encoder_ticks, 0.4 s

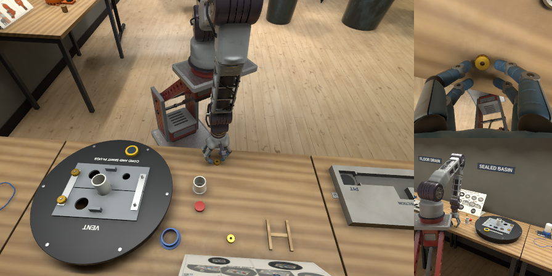R joints 24 55 136 0 -11 82, 487 -140 25, 0 0 -100, -28 -96 0, 36, tips 18 -26 146, 18 26 146, -18 26 147, -18 -26 146. Torso joints 564. Base. Camera 968 -509 836, -55 36 -75, 52 85 3
2326,2677,3594,2052,1922,2977,36,18,-26,146,18,26,146,-18,26,147,-18,-26,146,564,0,0,2048

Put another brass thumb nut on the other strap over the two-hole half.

2325,2696,3585,2053,1912,2976,36,18,-26,146,18,25,146,-18,25,147,-18,-26,146,564,0,0,2048
